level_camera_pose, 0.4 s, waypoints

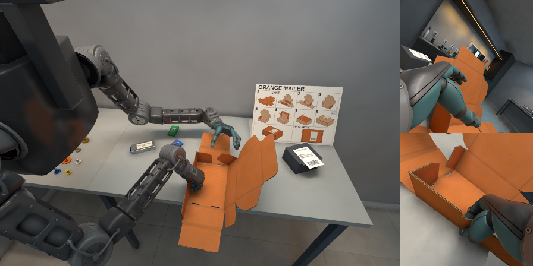R -52 742 512, -23 97 8, 97 23 -6, 0, tips 19 39 123, 23 51 122, 5 51 121, -12 49 120. L 90 611 621, -20 20 -96, -94 25 25, 87, tips 15 4 125, 21 -98 126, 4 -98 125, -12 -99 121. Base. Camera 1607, -2 66 75, 100 2 0
R487686378477597508597523494000t500500500i500500500m500500500r500500500 L523653405480520404406525525087t500500500i500500500m500500500r500500500 B500500500

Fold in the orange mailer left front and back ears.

R486687378476597508597525494000t502533482i496486493m499497499r500499500 L521662406482521404406524522087m500501500r500501500
